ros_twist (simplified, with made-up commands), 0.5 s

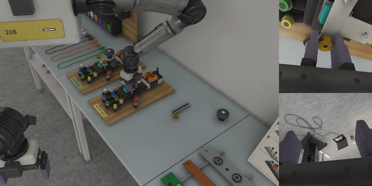R 518 13 336, 0 0 -100, 0 100 0, 94. L -78 337 93, 0 0 -100, -64 77 0, 24. Base. Camera 936 260 958, -74 8 -67, 12 99 -1

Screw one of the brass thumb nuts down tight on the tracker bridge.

right_twist: {linear: {x: 0.000, y: 0.000, z: 0.000}, angular: {x: 0.00, y: 0.00, z: 0.00}}
right_gripper: {position: 0.094}
left_twist: {linear: {x: 0.001, y: 0.000, z: 0.000}, angular: {x: 0.00, y: 0.00, z: -1.87}}
left_gripper: {position: 0.000}
cmd_vel: {linear: {x: 0.000, y: 0.000}, angular: {z: 0.000}}
